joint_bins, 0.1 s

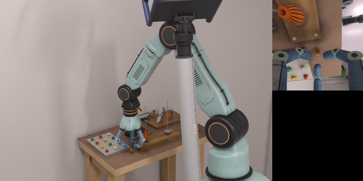R joints -17 23 117 -4 33 -120, 399 125 36, 0 0 -100, -76 65 0, 29, tips 0 -23 133, 19 11 133, -19 11 133. Torso joints 283. Base. Camera -991 1041 937, 77 -53 -36, -57 -82 -2

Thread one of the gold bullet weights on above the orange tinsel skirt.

128 129 128 128 127 128 47 128 130 127 127 128 127 129 127 127 128 128 128 128
